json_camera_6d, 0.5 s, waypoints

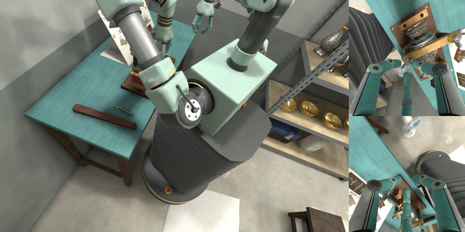R 137 -482 936, -18 53 83, 10 85 -52, 28, tips 0 -22 147, 19 11 147, -19 11 147. L -68 -290 790, -18 54 82, -93 -36 2, 28, tips 0 22 147, 19 -11 146, -19 -11 147. Base. Camera 1522, 18 -53 -83
{"right": {"position": [0.137, -0.482, 0.936], "rotation": [0.978, 0.016, 0.208, 0.097, 0.848, -0.521], "gripper": 0.028, "thumb": [0.000, -0.022, 0.147], "index": [0.019, 0.011, 0.147], "middle": [-0.019, 0.011, 0.147]}, "left": {"position": [-0.068, -0.290, 0.790], "rotation": [-0.305, 0.766, -0.566, -0.934, -0.356, 0.023], "gripper": 0.028, "thumb": [0.000, 0.022, 0.147], "index": [0.019, -0.011, 0.146], "middle": [-0.019, -0.011, 0.147]}, "base": [0.000, 0.000, 0.000]}

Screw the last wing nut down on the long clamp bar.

{"right": {"position": [0.137, -0.482, 0.936], "rotation": [0.978, 0.016, 0.207, 0.096, 0.848, -0.521], "gripper": 0.028, "thumb": [0.000, -0.021, 0.146], "index": [0.018, 0.010, 0.146], "middle": [-0.019, 0.011, 0.147]}, "left": {"position": [-0.068, -0.290, 0.790], "rotation": [0.535, 0.759, -0.370, -0.824, 0.373, -0.427], "gripper": 0.028, "thumb": [0.000, 0.022, 0.147], "index": [0.019, -0.011, 0.146], "middle": [-0.019, -0.011, 0.147]}, "base": [0.000, 0.000, 0.000]}
